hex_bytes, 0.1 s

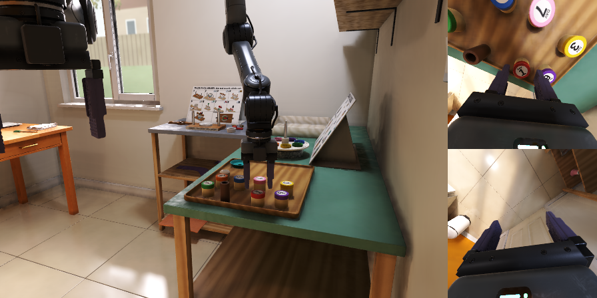R -205 67 340, 0 100 0, 76 0 65, 94. L 91 302 766, 0 100 1, 100 0 -5, 52. Base. Camera 374, 0 26 97, 100 2 0

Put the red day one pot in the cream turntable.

8008008008008008000007EF7FA815800800800720800800800
